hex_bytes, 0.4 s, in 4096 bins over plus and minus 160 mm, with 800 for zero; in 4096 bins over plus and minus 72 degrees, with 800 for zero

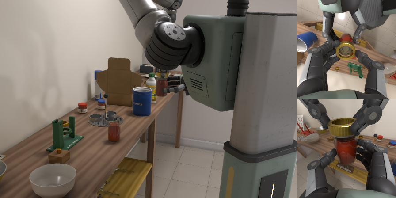R 81 366 1361, -96 20 -19, -20 0 98, 47, tips 0 -33 144, 23 32 147, 0 32 147, -23 32 147. L 74 292 1357, -2 100 1, 2 1 -100, 46, tips 0 30 144, 23 -25 146, 0 -33 146, -23 -24 146. Base. Camera 590, 1 29 96, 100 -4 0

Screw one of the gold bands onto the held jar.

800800800800800800BE58008008008008008008008008008008008008077FE81380780A80EC15800800800800800800800800800800800800800800800
